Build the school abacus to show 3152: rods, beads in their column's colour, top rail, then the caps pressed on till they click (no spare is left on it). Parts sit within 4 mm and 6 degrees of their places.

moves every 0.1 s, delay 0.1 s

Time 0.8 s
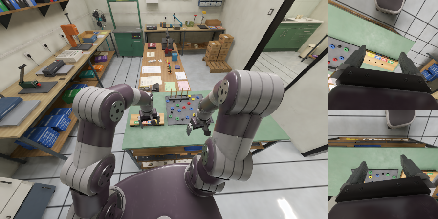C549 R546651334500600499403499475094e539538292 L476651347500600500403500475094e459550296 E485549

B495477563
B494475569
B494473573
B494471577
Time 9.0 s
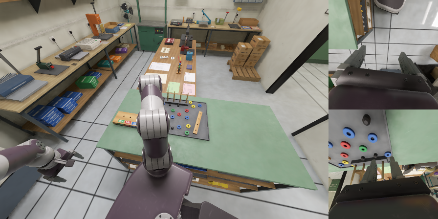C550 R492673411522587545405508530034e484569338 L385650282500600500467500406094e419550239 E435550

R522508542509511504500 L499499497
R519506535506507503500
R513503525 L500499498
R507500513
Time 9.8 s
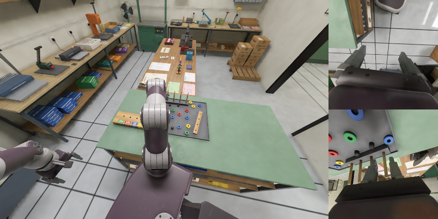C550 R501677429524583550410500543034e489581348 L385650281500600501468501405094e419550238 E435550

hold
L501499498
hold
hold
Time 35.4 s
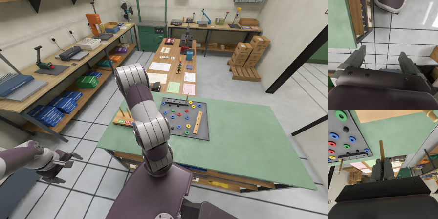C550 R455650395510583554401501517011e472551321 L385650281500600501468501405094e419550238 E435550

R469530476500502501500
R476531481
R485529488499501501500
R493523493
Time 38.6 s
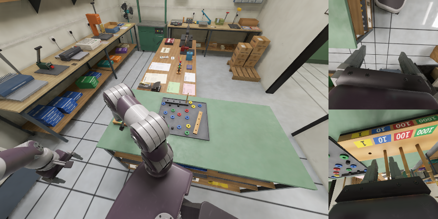C550 R441675375511585552402501520034e460567318 L385650281500600501468501405094e419550239 E435550

R552486513485498502500
R553486516485498501500
R549487516486498501500
R545489515488499501500
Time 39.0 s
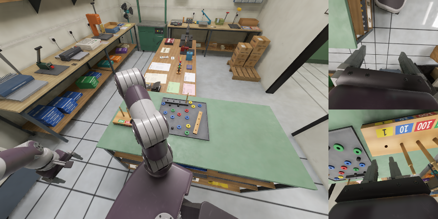C550 R460670378507594534401501516034e471555327 L385650281500600501468501405094e419550239 E435550

R546490514489499501500
R550490515491498502500
R554491517493497502500
R555494518496497501500
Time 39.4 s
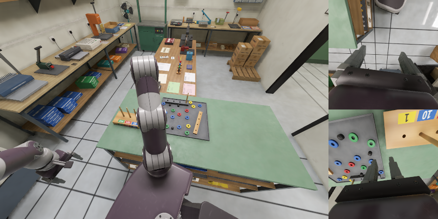C550 R479666385503598518401501514034e483550335 L385650281500600501468501405094e419550238 E435550

R555498519499498500500
R556501519503498500500
R556505518506497500500
R556508518509497499500
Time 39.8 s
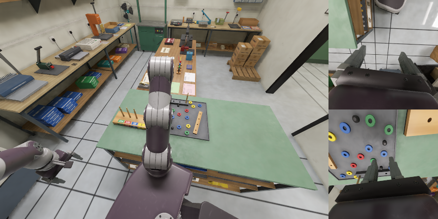C550 R501665393500599516400499510034e497553340 L385650281500600501468501405094e419550238 E435550

R556510519512498499500
R555512519515498499500
R555513519516498498500
R556513519517498497500
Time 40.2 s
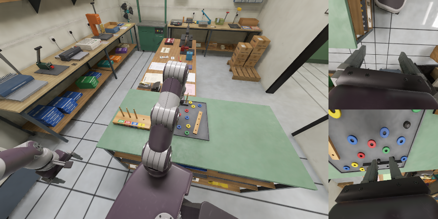C550 R523669402498595531400497505034e510559342 L385650281500600501468501405094e418550238 E435550

R553513523516498497500
R548513530514499498500
R535511532511499499500
R519508529507500499500
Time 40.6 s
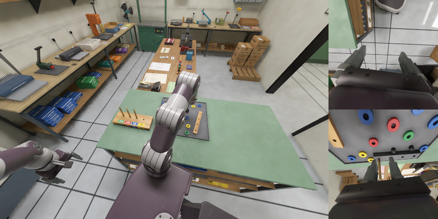C550 R544676412499587550400498502034e523572344 L385650281500600501468501405094e418550238 E435550

R507504520
R501500509
R500498502
hold
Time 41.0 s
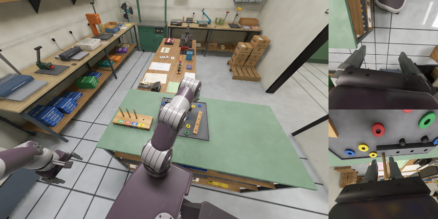C550 R549679421500584555400499501034e526579346 L385650281500600501468501405094e418550238 E435550

hold
hold
hold
R500500499
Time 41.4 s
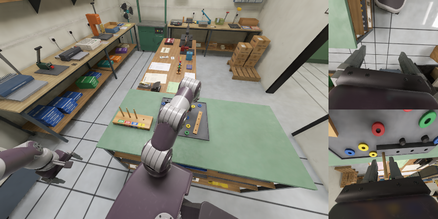C550 R549678421500583555400499502034e526579347 L385650281500600501468501405094e418550238 E435550

hold
hold
hold
R500500505500500500497
R500501512
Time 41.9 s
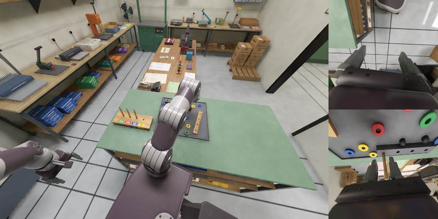C550 R549679421500583555400499502034e526580347 L385650281500600501468501405094e418550238 E435550

R500501517
R500500518500500500495
R500499516
R500499512
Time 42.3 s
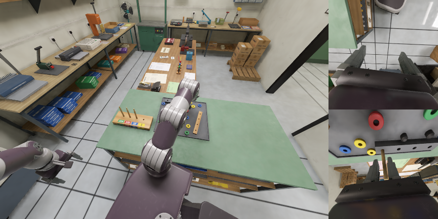C550 R549680428500584555400499501026e526583350 L385650281500600501468501405094e418550238 E435550

R501498506
R500499501500500500500
hold
hold
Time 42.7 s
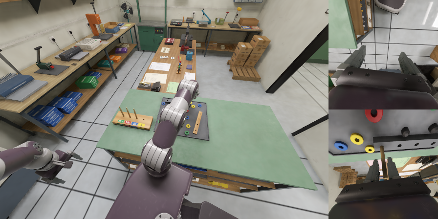C550 R550680431500584555400499502026e525586352 L385650281500600501468501405094e418550238 E435550

hold
R500499498500500500474
hold
hold
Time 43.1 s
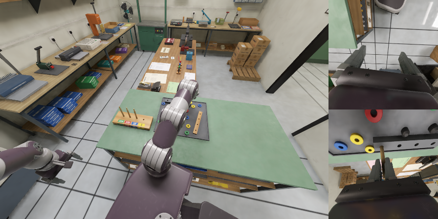C550 R550680431500584555400499502011e525586352 L385650281500600501468501405094e418550238 E435550

hold
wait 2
R500489499
R500478499
R497467497
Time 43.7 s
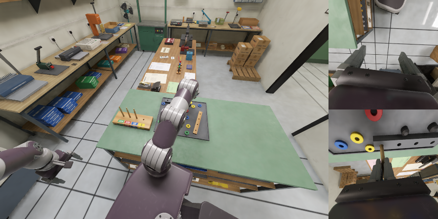C550 R550677431500584555400499502011e525585351 L385650281500600501468501405094e418550238 E435550

R492461495500501500500
R481458493500502500500
R469459489499503500500
R461462487499504500500
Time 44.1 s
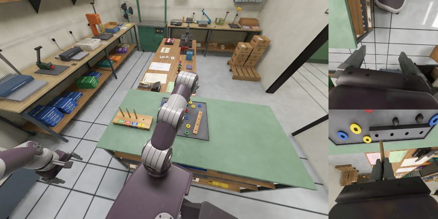C550 R544661430501584555400499504011e521573348 L384650281500600501468501405094e418550238 E435550

R457465485499504500500
R457467485499504500500
R457468485499505500500
R456470483499505501500
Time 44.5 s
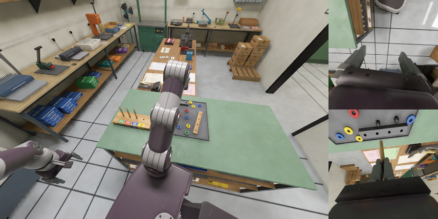C550 R527647424506584554401500510011e509557340 L385650281500600501468501405094e419550238 E435550

R454473482500505501500
R453480479500505500500
R452486477500505500500
R451494475499505500500
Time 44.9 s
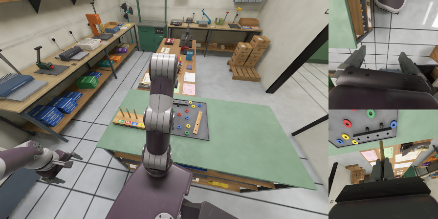C550 R508637416510584554402500518011e497547331 L385650281500600501468501405094e419550238 E435550

R451502473499505500500
R453510472500505500500
R455516470500505501500e478500492
R457522470500504501500e478503496
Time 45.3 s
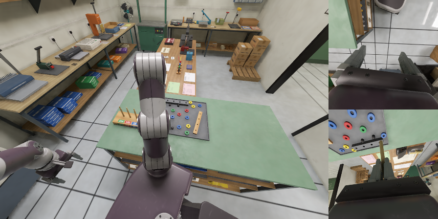C550 R489639406515584553403501525011e488543324 L385650281500600501468501405094e419550238 E435550

R458525470500504501500e478508497 Le500500500
R459527470500504501500
R460527470500504501500
R461527470500504500500
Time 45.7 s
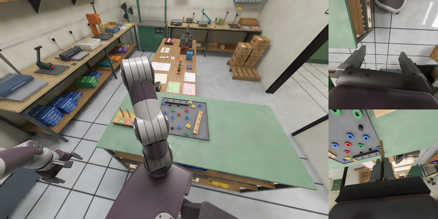C550 R471649394518584552405501531011e478546322 L385650281500600501468501405094e419549238 E435550

R463528471500503500500
R468530476500503501500
R475531481
R485529488500501501500
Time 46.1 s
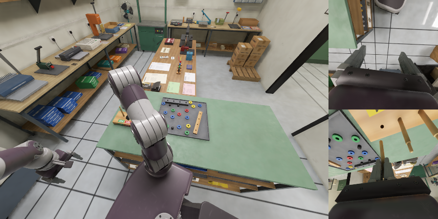C550 R457661383521583551407501537011e467553322 L385650281500600501468501405094e419549239 E435550

R494523493
R499514496
R500504498
hold
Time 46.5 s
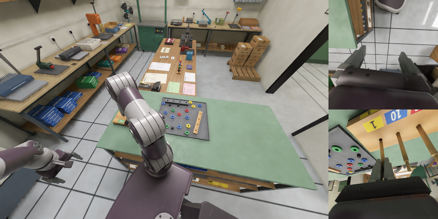C550 R454670381521583551407500537011e462560324 L385650281500600501468501405094e419549238 E435550

hold
hold
R501503499
R501506499
R500507499
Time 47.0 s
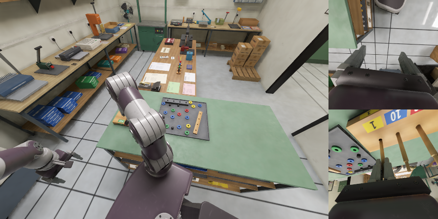C550 R454670381521583551407500537011e462561325 L385650281500600501468501405094e419549238 E435550

R500506499
R500504499
hold
hold
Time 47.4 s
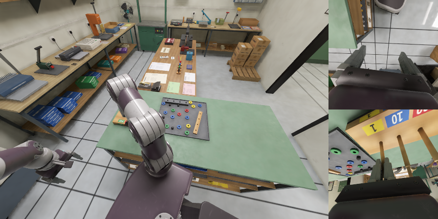C550 R454673381521583551407501537011e461563326 L385650281500600501468501405094e419549238 E435550

hold
hold
hold
R501498498
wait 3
R500504499
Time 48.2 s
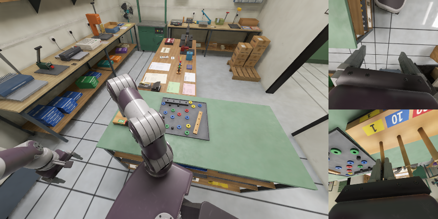C550 R454673381521583551407500537011e461563326 L385650281500600501468501405094e419549238 E435550

R500508499
R500511498
R500509499501500500517
R500505499
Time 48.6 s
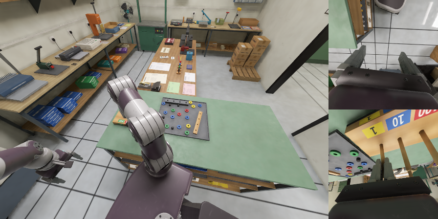C550 R454677381521583551407501537011e460565327 L385650281500600501468501405094e419549238 E435550

R501501498500500500500
hold
R500499497500500500503
R496497489
